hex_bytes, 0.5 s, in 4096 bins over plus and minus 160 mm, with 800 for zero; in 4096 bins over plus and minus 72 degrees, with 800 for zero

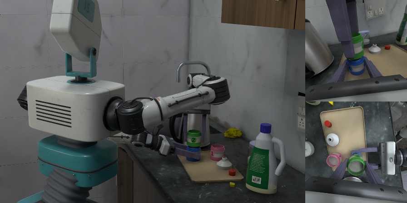R 187 559 1642, 0 100 1, -99 0 12, 62. L 193 627 1645, 94 31 14, 15 0 -99, 62. Base. Camera 657, 0 23 97, 100 -1 0

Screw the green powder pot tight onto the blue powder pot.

7FC7F78C27FF8017A193E80080080080080080094C800800800
